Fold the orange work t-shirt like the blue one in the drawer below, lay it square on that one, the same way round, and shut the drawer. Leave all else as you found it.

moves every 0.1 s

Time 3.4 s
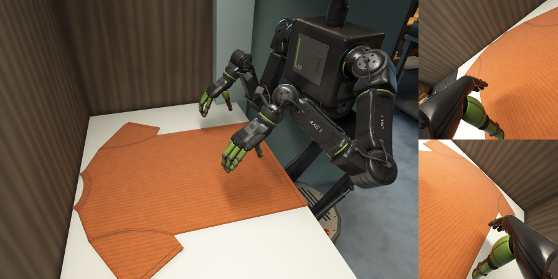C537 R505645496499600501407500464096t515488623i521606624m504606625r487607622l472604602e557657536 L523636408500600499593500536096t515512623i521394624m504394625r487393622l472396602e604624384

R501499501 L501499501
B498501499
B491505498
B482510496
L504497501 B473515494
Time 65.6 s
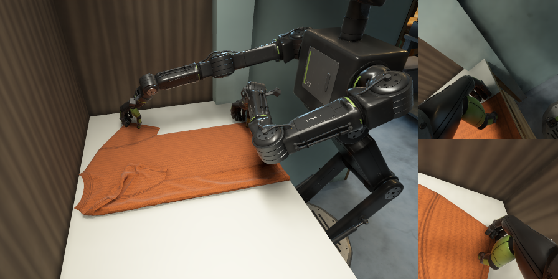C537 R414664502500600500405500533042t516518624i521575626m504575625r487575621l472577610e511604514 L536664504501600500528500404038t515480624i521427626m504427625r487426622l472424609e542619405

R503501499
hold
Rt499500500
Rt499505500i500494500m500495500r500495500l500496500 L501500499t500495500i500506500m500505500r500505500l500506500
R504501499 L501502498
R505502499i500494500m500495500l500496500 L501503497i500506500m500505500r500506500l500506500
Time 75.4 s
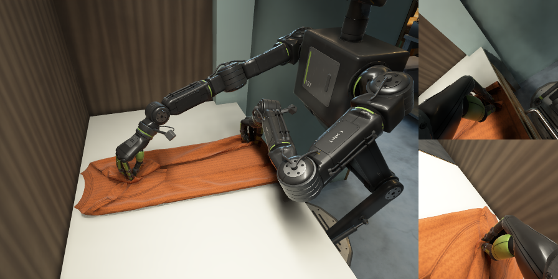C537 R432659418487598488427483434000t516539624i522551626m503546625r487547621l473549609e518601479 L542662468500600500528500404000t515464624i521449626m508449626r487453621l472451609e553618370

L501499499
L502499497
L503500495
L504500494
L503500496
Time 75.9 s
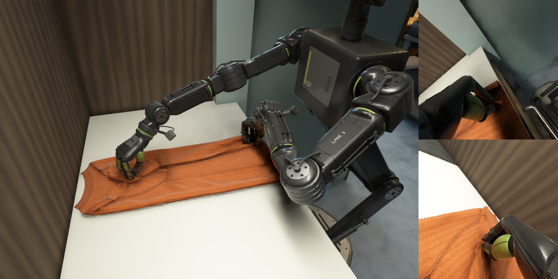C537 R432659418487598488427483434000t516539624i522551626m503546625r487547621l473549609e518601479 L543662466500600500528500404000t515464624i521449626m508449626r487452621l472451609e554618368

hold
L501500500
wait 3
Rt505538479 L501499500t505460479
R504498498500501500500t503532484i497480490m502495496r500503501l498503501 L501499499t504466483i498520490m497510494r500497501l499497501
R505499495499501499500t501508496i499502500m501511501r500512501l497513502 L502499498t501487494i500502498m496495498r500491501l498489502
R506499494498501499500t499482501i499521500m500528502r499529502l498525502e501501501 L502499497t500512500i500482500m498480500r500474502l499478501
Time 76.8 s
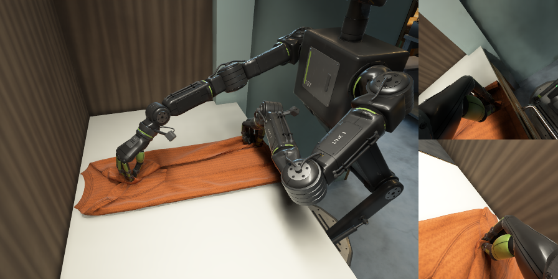C537 R433659417488598488426483435000t516540624i522553626m503549625r487551622l471553610e519601478 L543662465500600500528500404000t515463624i521448626m505447626r487449622l471447610e554618367

R507499494498502500500t499473501i499526499m500526501r500527500l500526500e497506507 L502500496t500520501i500477500m499479500r499475500l500477500
R507500495498502499500t499471501i499524498m501519499r501516499e499505505 L501499497t500524501i499475499m500481499r500482499l502484498
R506498495t500486500i500512499m501511499r501508498l502509499e501502501 L501499497t500512500i500488499m499491499l501491498
R506499495498501500500t500497500l501505499e500504500 L502500497t500503500i500497500m500497500l501496499
R506498494498502500500t500501500l501503499e501502499 L502499497t500499500i500502500
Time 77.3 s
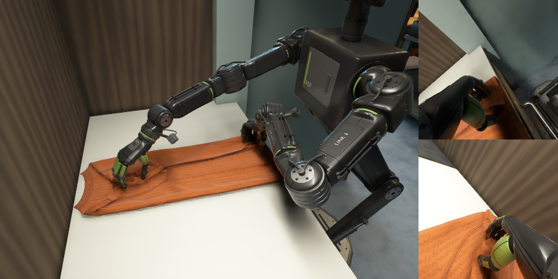C537 R435659412488598484424481438051t515513625i521580625m504578625r487579622l472580610e518603480 L543662463500600500528500404045t515483624i521423625m504424625r487424622l472423609e556618365

R507499494498502499500 L502499497
R507499494498501499500 L502499497i500501500
R506499494498501500500 L502499498
R506499494498501500500 L502499498
R506499494498502500500 L501499497
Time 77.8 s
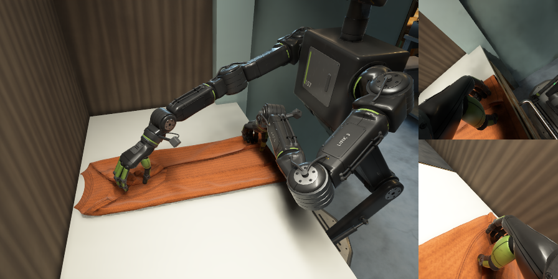C537 R438660408489598481422480440051t515514624i521580625m504579625r487580621l473582609e519604479 L544662461500600500528500404043t515482624i521425625m504424626r487424622l472422609e557617363

R506499495498502500500 L501499497
R506498495498501499500 L502499497
R505498495498501499500 L502500497
R506498494498501500500 L502500497
R506499495498502500500 L502499497
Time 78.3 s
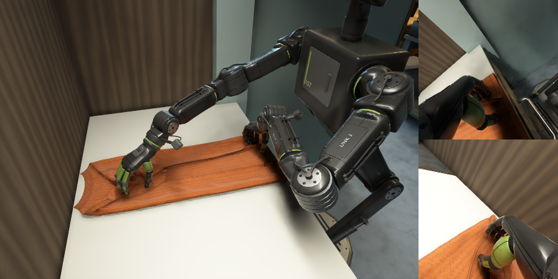C537 R440660404489597478420479443051t515514624i521580625m504579625r487580621l473582609e520604478 L544662459500600500528500404043t515482624i521425625m504424626r487424622l472422609e558617361

R506499495498502500500 L502499497
R507498494498501500500 L501498498
R508494493498500500500e498497502 L501493499500499500500
R508489493498499501500 L501486499500498500500
R509484493498498503500 L501482499500496500500
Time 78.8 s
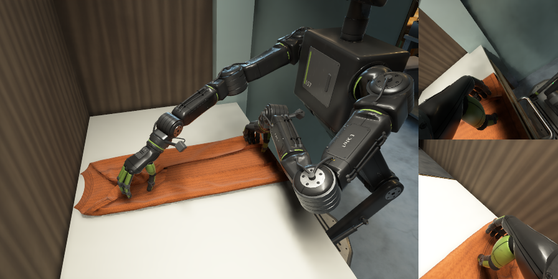C537 R443658400489596475420476445051t515514624i521580625m504579625r487580621l473582609e519604480 L545659457500600500529500404043t515482624i521425625m504424626r487424622l472422609e559615359

R512481493498498503500 L501479499500494500500
R513480498500499502500 L501480497499493500500
R513481504503500502500 L500482495500491500500
R511482509504500501500 L499484494500490500500
R511482511504501500500 L498484493500491500500
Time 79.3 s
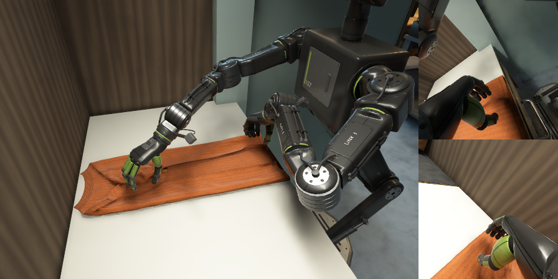C537 R449648399485596477422474443051t515514624i521580625m504579625r487580621l473582609e514601489 L545649455500600500543500410043t515482624i521425625m504424626r487424622l472422609e558612358

R511483515504501500500 L497486491500491500500
R511484519505501501500e492488521 L496488490499490500500
R510485524505501501500 L495490489499490500500
R509485527504500500500 L495492488500491500500
R507488526503500500500 L496494489500493500500
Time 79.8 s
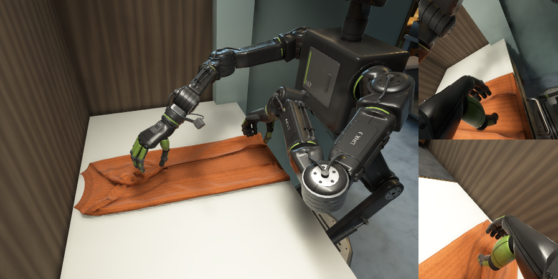C537 R454640411483598485421478443051t515514624i521580625m504579625r487580621l473582609e510596503 L542643448500600500559500419043t515482624i521425625m504424626r487424622l472422609e560609354

R505491521503501500500 L497497492499495500500
R503495513 L498499496499497500500
hold
hold
L501499500
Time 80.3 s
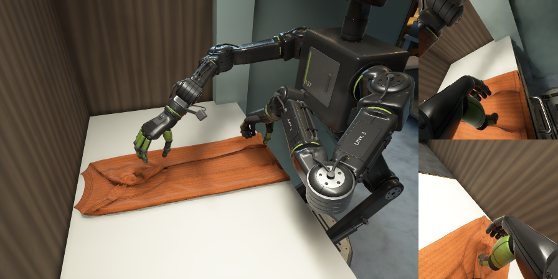C537 R455638416483598488421479443051t515514624i521580625m504579625r487580621l473582609e509595508 L541643446500600500563499422043t515482624i521425625m504424626r487424622l472422609e562608353

R501499501
R497500506500500499500
R491502512500499497500
R486505517501499496500
R484507520501500495500
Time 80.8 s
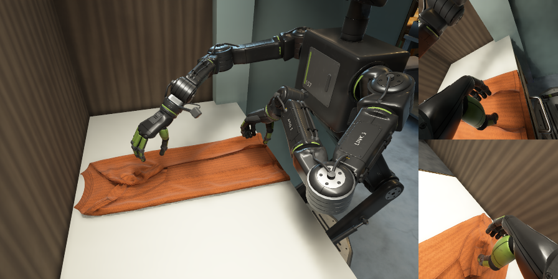C537 R452639421487599489421483442051t515514624i521580625m504579625r487580621l473582609e509595510 L541643446500600500563499422043t515482624i521425625m504424626r487424622l472422609e562608352

R483509520501500495500
R483510519501500495500
R484512517501500495500e500502496
R484514516500500495500e500502494
R484516515500500494500
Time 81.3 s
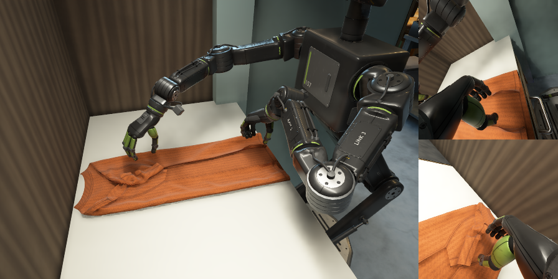C537 R442646431497599490419492442051t515514624i521580625m504579625r487580621l473582609e509596510 L541643446500600499563499422043t515482624i521425625m504424626r487424622l472422609e562608352

R485519513499500493500
R489522509499500494500
R493523504499500496500
R498519501499500498500
R501515500499500500500
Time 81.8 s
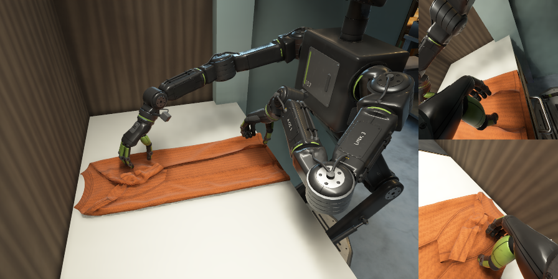C537 R437658434507599489419499441051t515514624i521580625m504579625r487580621l473582609e511601501 L541643446500600499563499422043t515482624i521425625m504424626r487424622l472422609e562608353

R502508498
R502502496499500500500
R502498494499501500500
R503499494
R504499492499501501500
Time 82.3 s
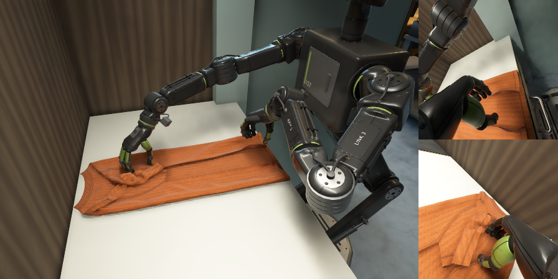C537 R437661432507599487419498442051t515514624i521580625m504579625r487580621l473582609e512603498 L541643446500600500563499422043t515482624i521425625m504424626r487424622l472422609e562608353

R504499491
R504499490499501501500
R504498489498502501500
R505499487498502501500
R505499487499502501500
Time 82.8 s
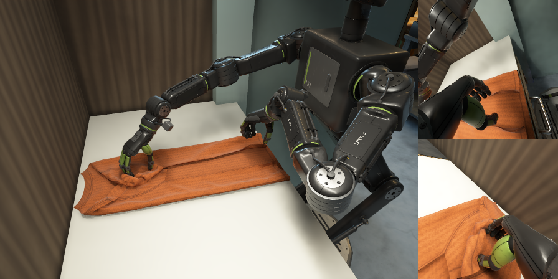C537 R438661425505599484417495444051t515514624i521580625m504579625r487580621l473582609e513603495 L541643446500600499563499422043t515482624i521425625m504424626r487424622l472422609e562608353

R505499487499502501500
R505498486498502501500
R504499486498502501500
R505499486498502501500
R505498485498502502500
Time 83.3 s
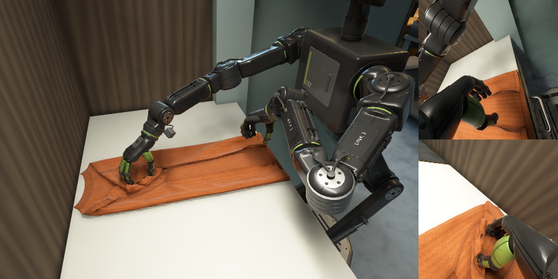C537 R440661417503598481415493448051t515514624i521580625m504579625r487580621l473582609e515603489 L541643446500600500563499422043t515482624i521425625m504424626r487424622l472422609e562608352

R505498485498501502500
R505499486497501502500
R505499486497502502500
R505498486498502502500
R505498485498502503500
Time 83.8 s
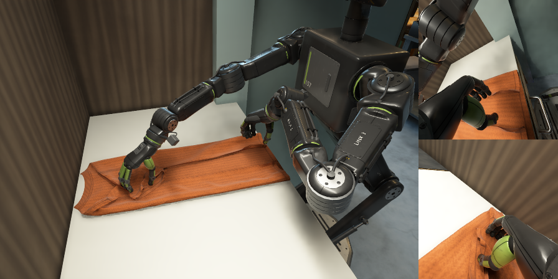C537 R442661408499597477414487451051t515514624i521580625m504579625r487580621l473582609e518604482 L541643446500600500563499422043t515482624i521425625m504424626r487424622l472422609e562608352

R505498487498502503500
R505498488497502502500
R505496489497501502500
R506494489498500503500
R506491489499499503500
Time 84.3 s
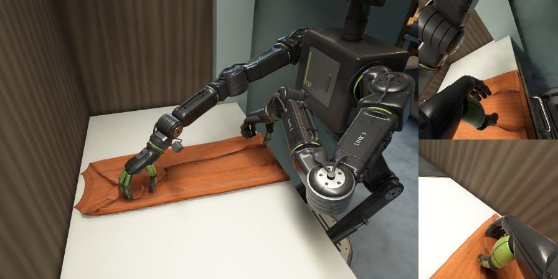C537 R443660400494596473413481454050t515514624i521580625m504579625r487580621l473582609e520604478 L541643446500600500563499422043t515482624i521425625m504424626r487424622l472422609e562608352

R507487489499498503500
R508485492498498502500e495493505
R507485495498499502500
R506486498499499502500
R506488501501499502500
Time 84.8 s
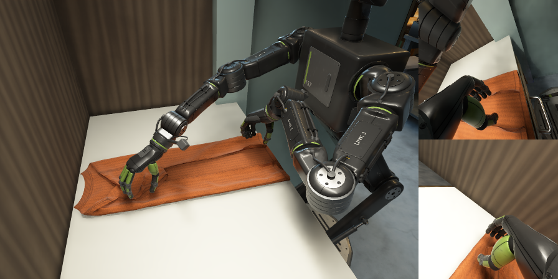C537 R446653395490595471416477452050t515514624i521580625m504579625r487580621l473582609e518601480 L541643446500600500563499422043t515482624i521425625m504424626r487424622l472422609e562608353

R506488503502499501500
R506488504502498500500
R507489505502498500500
R507489506502499500500
R507489507503499500500
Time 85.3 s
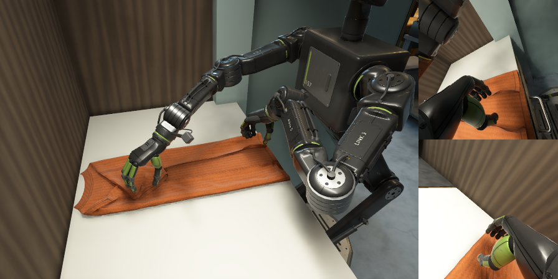C537 R449648397490596474417478449050t515514624i521580625m504579625r487580621l473582609e515598486 L541643446500600500563499422043t515482624i521425625m504424626r487424622l472422609e562608352

R507490508503499500500
R508490509502499500500
R508490512502498500500
R508490513502498500500
R508491514502499500500
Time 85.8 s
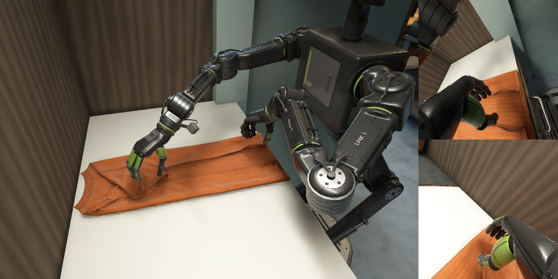C537 R453643402490597479419480445050t515514624i521580625m504579625r487580621l473582609e511595494 L541643446500600500563499422043t515482624i521425625m504424626r487424622l472422609e562608352

R508492515503499500500
R508493515503499500500
R507493515502499500500
R506493515501499500500e496493514
R506494514501499500500
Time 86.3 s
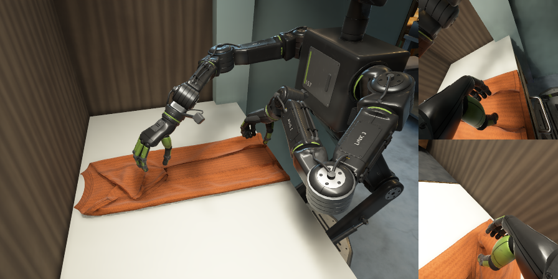C537 R457639410490598482420482443050t515514624i521580625m504579625r487580621l473582609e509592503 L541643446500600500563499422043t515482624i521425625m504424626r487424622l472422609e562608352

R505496512502499500500
R504496510
R503496509
R502497506
hold
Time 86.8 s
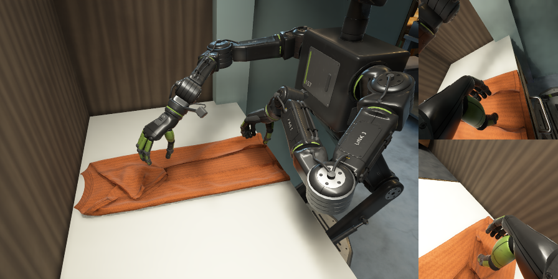C537 R458638415490598484420483442050t515514624i521580625m504579625r487580621l473582609e508590508 L541643446500600500563499422043t515482624i521425625m504424626r487424622l472422609e562608352

R502499500
hold
hold
B495500500
B485500500
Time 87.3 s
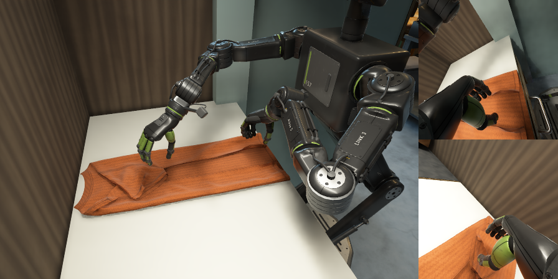C537 R459639415491598484420483442050t515514624i521580625m504579625r487580621l473582609e509590508 L541643446501600500563499422043t515482624i521425625m504424626r487424622l472422609e562608353

B475500500
L506498502500500501500 B465500500
B456500501
L502499501 B449500501
B443500501
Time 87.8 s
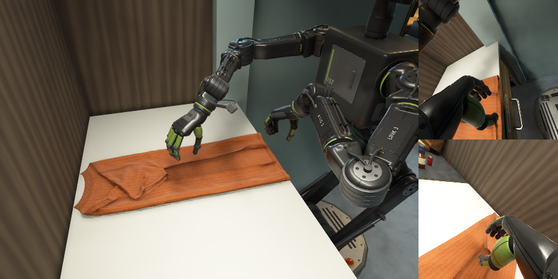C537 R482638420490598484420483442050t515514624i521580625m504579625r487580621l473582609e529590513 L565643452500600500563500422043t515482624i521425625m504424626r487424622l472422609e583608357

B438500500
B436500500
B434500501
B434500501
B436500500
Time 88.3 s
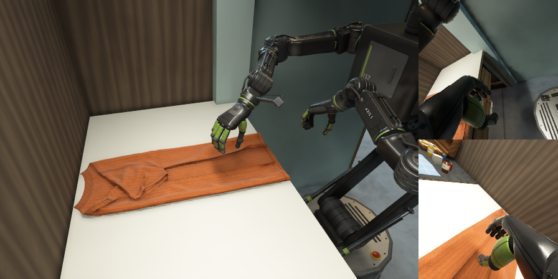C537 R518638428490598484420483442050t515514624i521580625m504579625r487580621l473582609e564590521 L600643460500600500563500423043t515482624i521425625m504424626r487424622l472422609e618608366

B440500500
B445500501
B452500501
B460500500
B469500500
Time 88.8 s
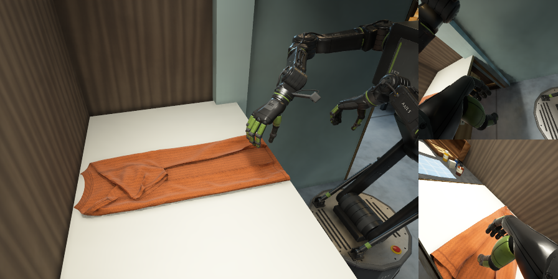C537 R544638435490598484420483442050t515514624i521580625m504579625r487580621l473582609e592591528 L626642466500600500563500423043t515482624i521425625m504424626r487424622l472422609e646608372

B479500500
B489500500
hold
hold
hold
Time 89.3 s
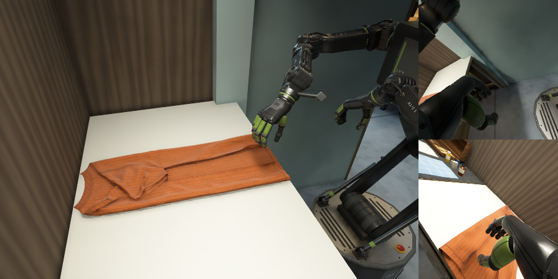C537 R547638435491598484420483442050t515514624i521580625m504579625r487580621l473582609e597591529 L629643467500600500563500423043t515482624i521425625m504424626r487424622l472422609e652608374

hold
hold
hold
hold
hold
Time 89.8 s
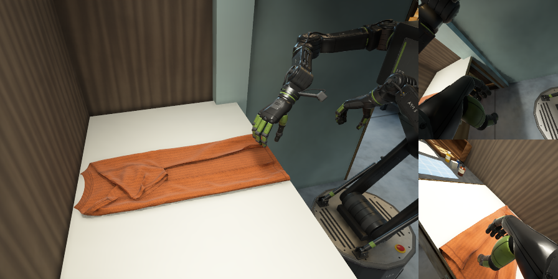C537 R548638436490598484420483442050t515514624i521580625m504579625r487580621l473582609e597590529 L630643467500600500563500423043t515482624i521425625m504424626r487424622l472422609e652608374

hold
hold
Re501508499
Re502517498
Re504525497
